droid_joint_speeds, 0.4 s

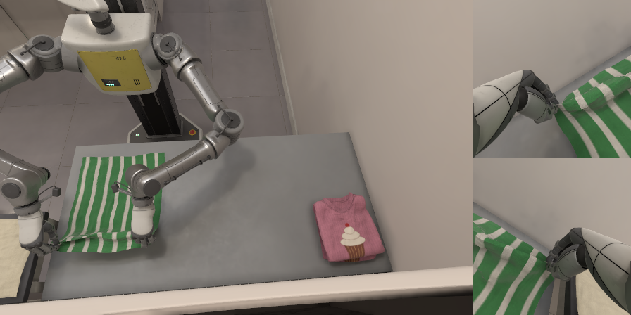R joints 86 60 -96 107 40 -52 92, 752 -185 912, 17 5 -98, 99 0 17, 0, tips 18 48 131, 23 63 135, 6 61 135, -11 57 132. L joints 71 47 -55 90 -135 71 -121, 749 117 915, 17 -5 -98, -98 -2 -17, 0, tips 19 -49 131, 24 -61 135, 7 -59 134, -11 -55 132. Torso joints 625. Base. Camera 925 396 1844, -44 6 -89, 7 100 3

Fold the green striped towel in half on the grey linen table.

[0.06, 0.14, 0.04, 0.27, -0.01, -0.15, 0.05, 1.00, 0.000, 0.000, 0.000, 0.000, 0.000, 0.000, 0.000, 0.000, 0.000, 0.000, 0.000, 0.000, 0.01, 0.10, 0.07, 0.29, 0.01, 0.17, 0.09, 1.00, 0.000, 0.000, 0.000, 0.000, 0.000, 0.000, 0.000, 0.000, 0.000, 0.000, 0.000, 0.000, 0.002, 0.000, 0.000, 0.000]
